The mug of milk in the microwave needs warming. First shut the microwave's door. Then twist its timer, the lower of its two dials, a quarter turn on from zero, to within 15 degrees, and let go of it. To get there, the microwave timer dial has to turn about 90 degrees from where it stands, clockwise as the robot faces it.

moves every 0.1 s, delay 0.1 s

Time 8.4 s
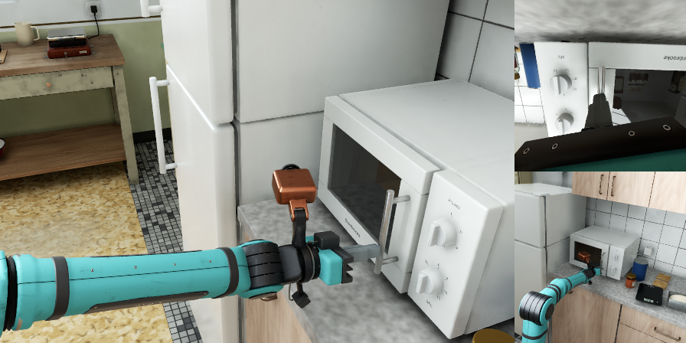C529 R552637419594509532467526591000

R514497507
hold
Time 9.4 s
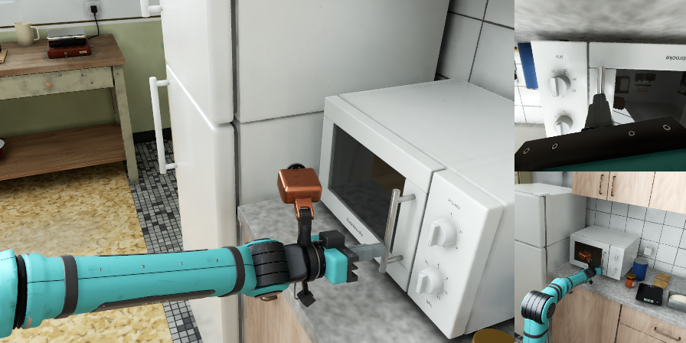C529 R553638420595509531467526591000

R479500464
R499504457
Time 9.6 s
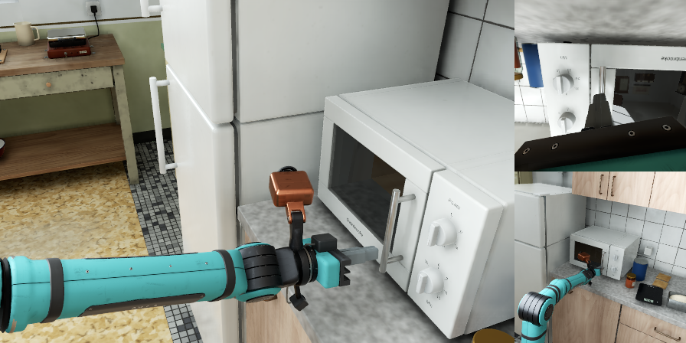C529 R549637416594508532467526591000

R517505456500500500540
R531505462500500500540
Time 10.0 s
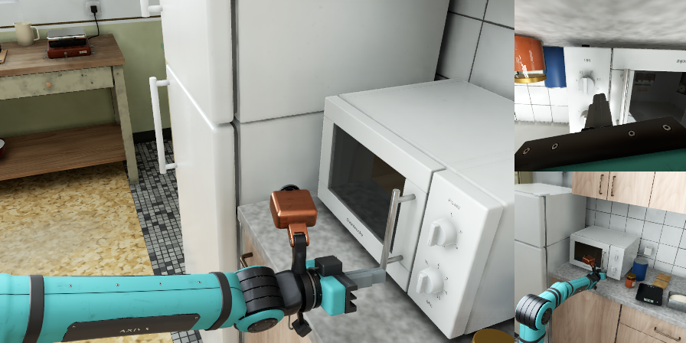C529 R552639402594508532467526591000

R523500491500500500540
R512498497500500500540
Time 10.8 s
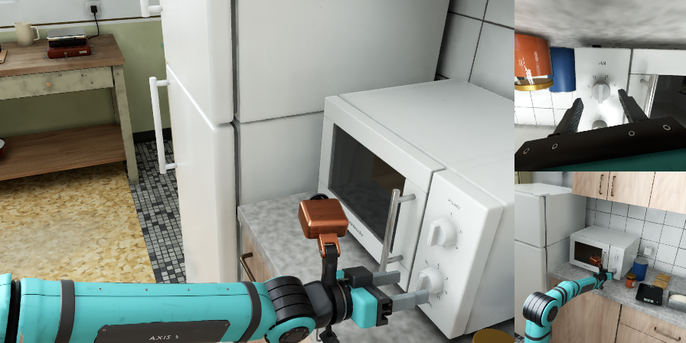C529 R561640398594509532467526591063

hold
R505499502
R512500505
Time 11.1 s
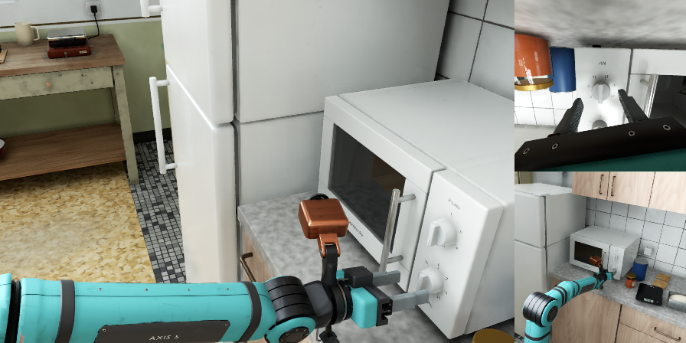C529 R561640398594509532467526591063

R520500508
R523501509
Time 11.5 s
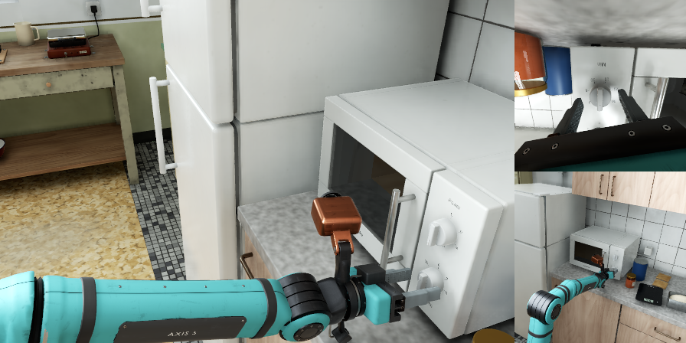C529 R568640401594509532467526591063

R509498504
R504498502
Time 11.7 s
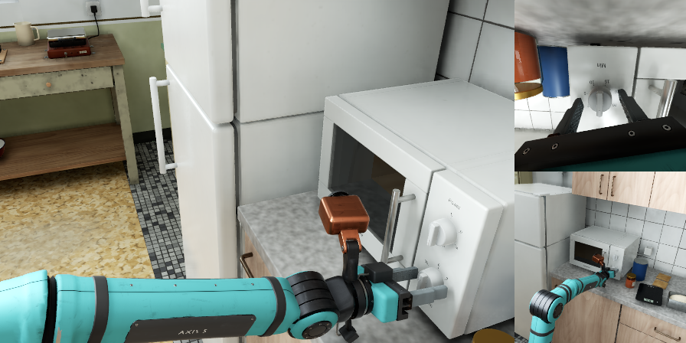C529 R571641402594509532467526591063

hold
R500498500
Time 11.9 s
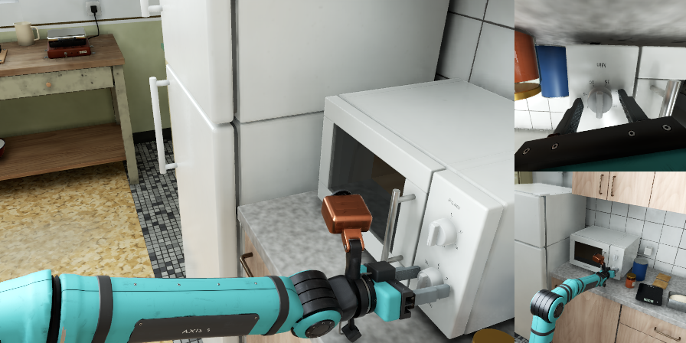C529 R572641402594509532467526591063

R499498500
R499498500500500499460
R498498500500500499460
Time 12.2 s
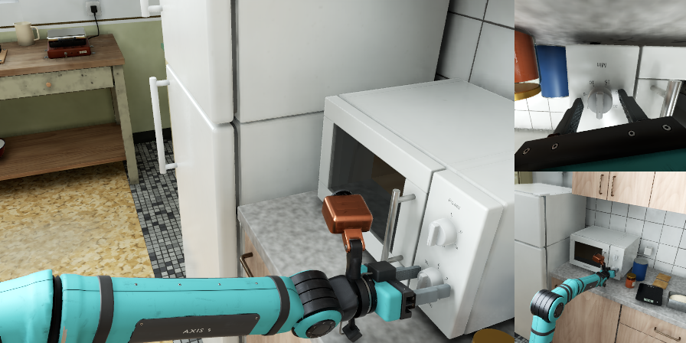C529 R572640402594509532467526591063

R498498500500500500460
R498498500500500500460
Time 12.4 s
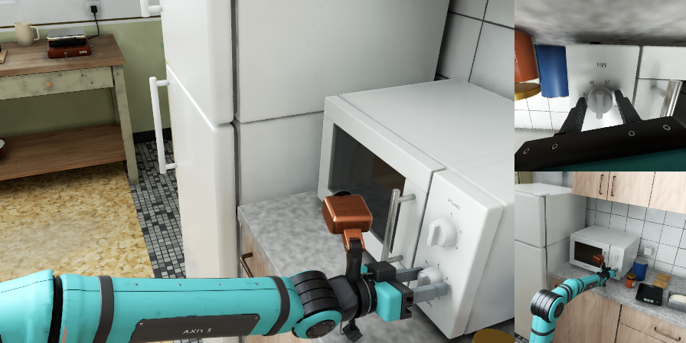C529 R572640402595508532467526591041

hold
hold
R498498500505500502500
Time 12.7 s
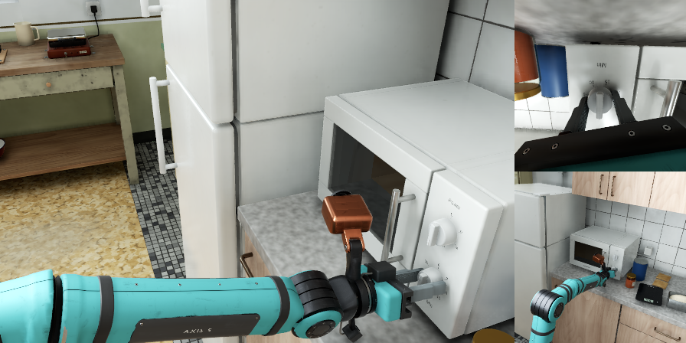C529 R572640402595509531467526591041

R499498500514500505500
R499498500525500509500
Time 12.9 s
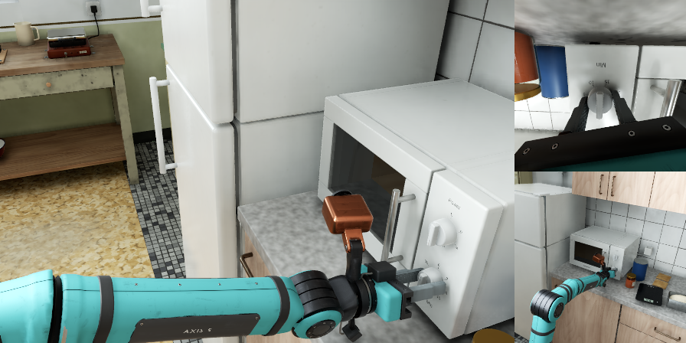C529 R572640402594509532467523592041

R499498500535500512500
R499498500541500514500
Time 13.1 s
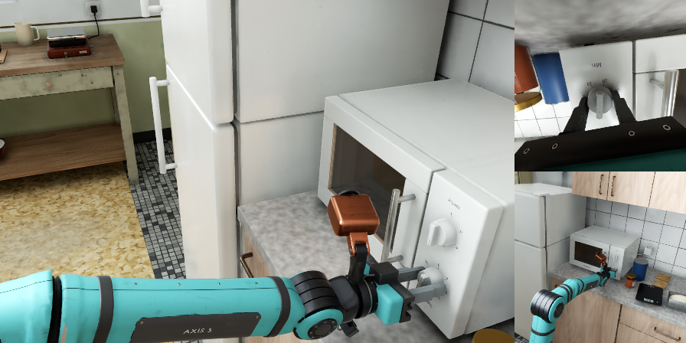C529 R572640402594509533466507594041

R499498500545500515500
R499498500546501516500
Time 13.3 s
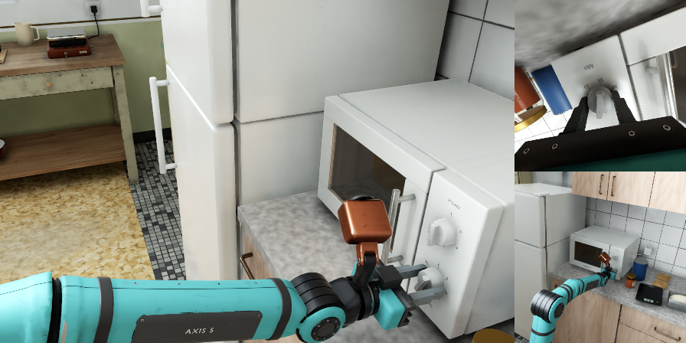C529 R572640402593509536466482592041

R499498500548501516500
R499498500549501517500
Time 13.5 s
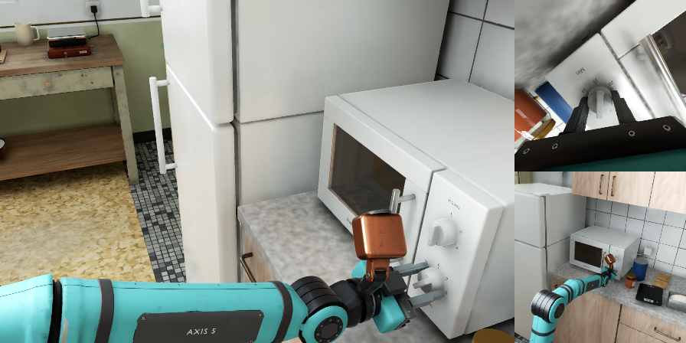C529 R572640402592508538469455584041

R499498500551501518500
R499498500550500518500
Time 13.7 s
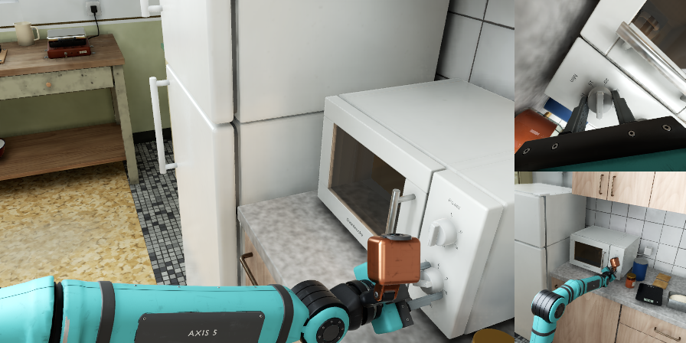C529 R572640402591506540475431568041

R499498500544500516500
R499498500534500512500
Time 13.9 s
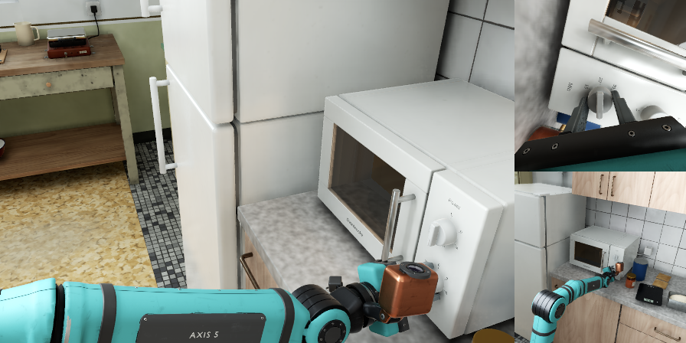C529 R572640402591504542483412545041

R499498500521500507500
hold
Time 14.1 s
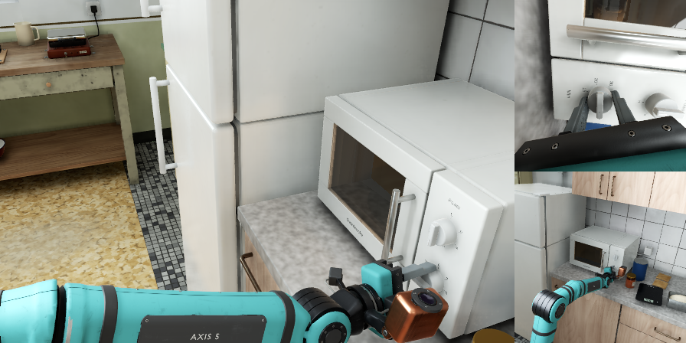C529 R572640402591503542490404528041

R499498501
hold
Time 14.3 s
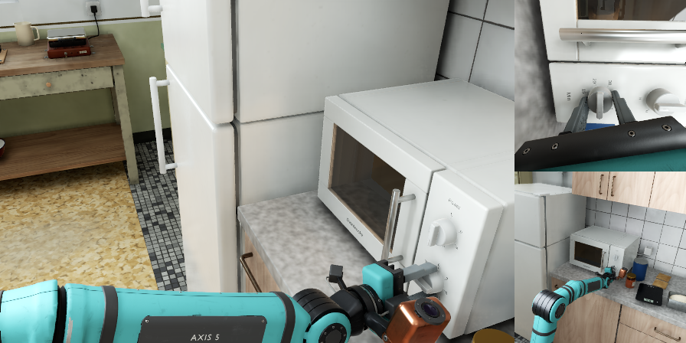C529 R572640402591502542492403523041

hold
hold
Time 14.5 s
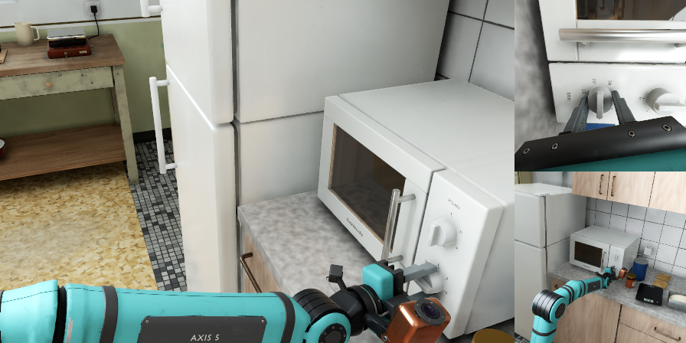C529 R572640402591502542492403523041

R499498501500500500522
hold
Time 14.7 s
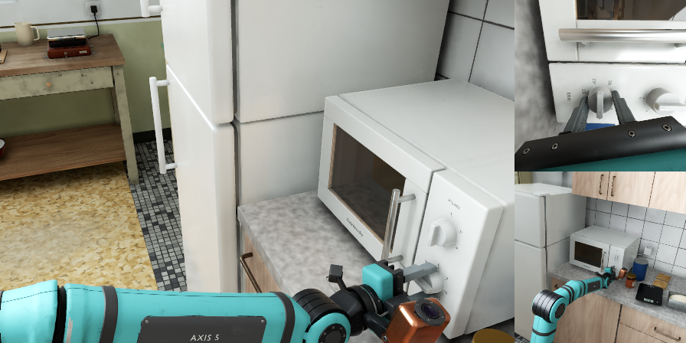C529 R571640402591502542492403523041

R499498500
hold
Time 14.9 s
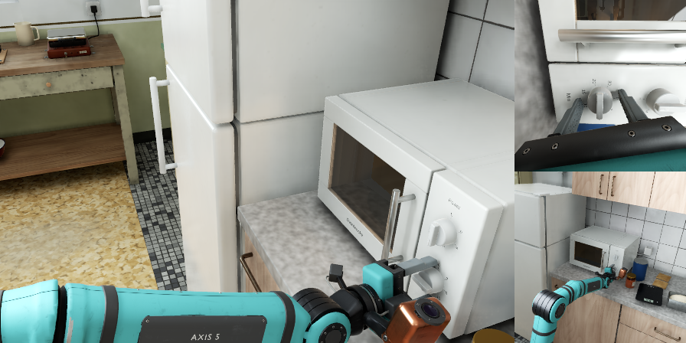C529 R572640402591502542492403523063

R496498499
R492498498
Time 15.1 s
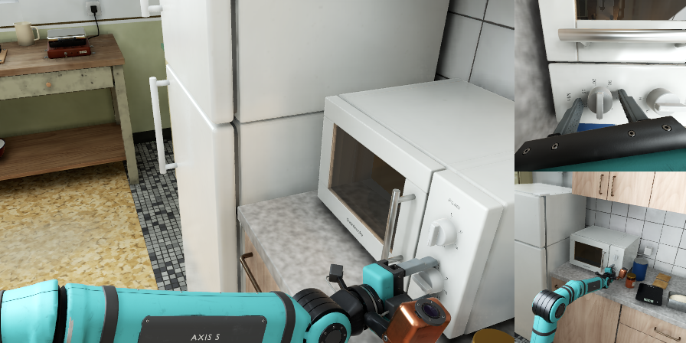C529 R572640402591502542492403523063

R484498495
R474496491
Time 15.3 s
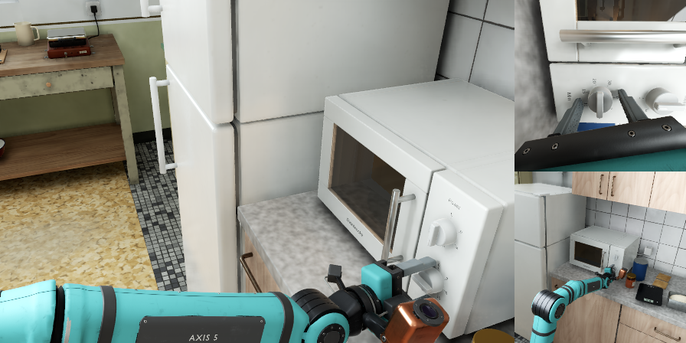C529 R571640402591502542492403523063

R463495487500500500540
R455490485500500500540
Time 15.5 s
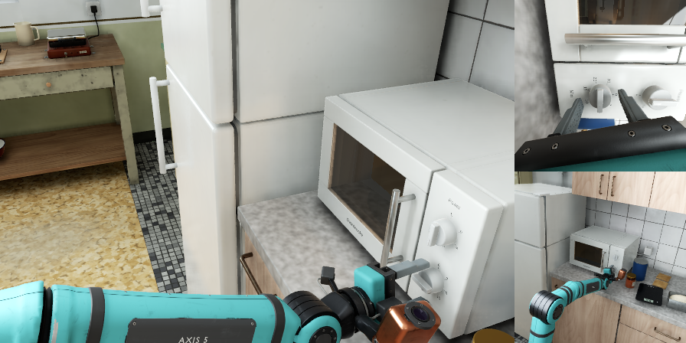C529 R566640400591502542492403523063

R452488484500500500538
R456486485
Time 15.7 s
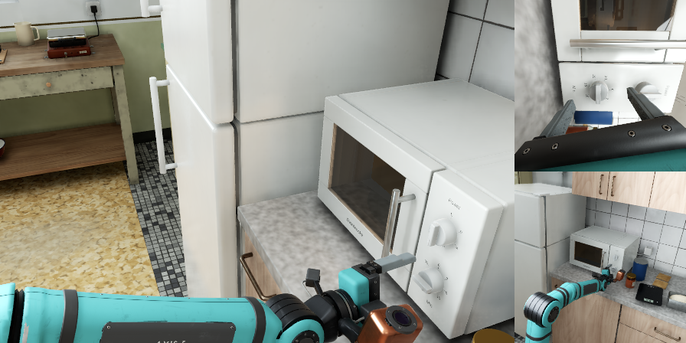C529 R559639398591502542492403522104

R464487488
R475490492
